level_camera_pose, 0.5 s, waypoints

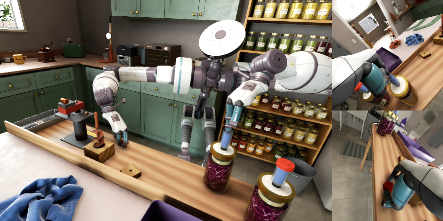R -194 533 728, 2 100 -2, 58 -3 -81, 18, tips 24 31 133, 26 84 134, 9 55 79. L 235 279 502, -10 99 -12, 66 16 73, 0, tips 29 -55 100, 26 -60 154, 8 -54 93. Camera 532, 3 41 91, 100 -7 0
R451633432502600498558497419018t500500500i500500500m500500500 L559570376490599488566516573000t500500500i500500500m500500500

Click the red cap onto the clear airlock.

R451634432502600498558497419003t501508497i502490497 L557561373490599488566516573000t500500499i500500501m501500501
